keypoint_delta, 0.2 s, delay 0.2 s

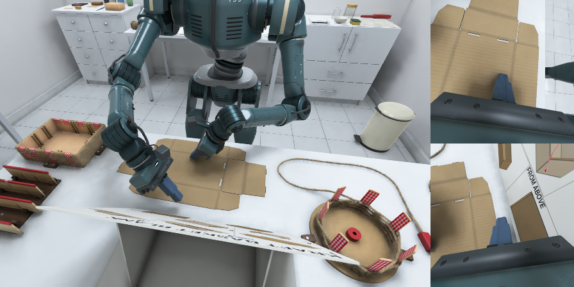R -102 473 311, 55 80 -24, -23 -14 -96, 0. L -72 509 495, -56 82 13, 24 1 97, 0. Base. Camera 527, 0 68 74, 100 0 0

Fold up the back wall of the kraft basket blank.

R495539502501500501501500501 L498508501500500501500500501 B500500500
